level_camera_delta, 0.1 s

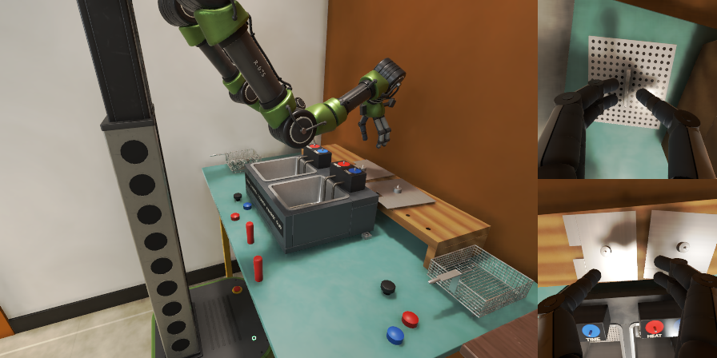R 359 313 964, 16 99 4, 36 -2 -93, 68, tips 0 -43 146, 12 42 147, -12 42 147. L 203 509 1429, 18 97 18, 50 7 -86, 22, tips 0 20 146, 12 -19 147, -12 -19 146. Base. Camera 1321, -1 43 90, 100 3 0

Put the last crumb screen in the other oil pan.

R500500500500500500501t500500500i500500500m500500500 L500521502500500500490t500495500i500506500m500505500 B500500500
